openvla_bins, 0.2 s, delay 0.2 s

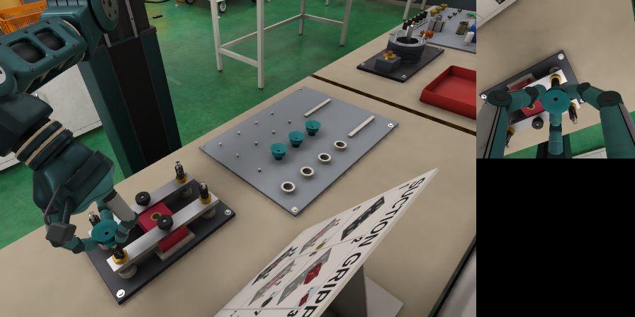R -200 110 460, 6 75 66, -97 -12 22, 32, tips 0 -24 152, 21 12 152, -21 12 153. Base. Camera 1350, -6 -75 -66

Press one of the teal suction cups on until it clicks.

128 129 129 128 128 128 29 128 128 128 128 128 128 128 128 128 128 128 128
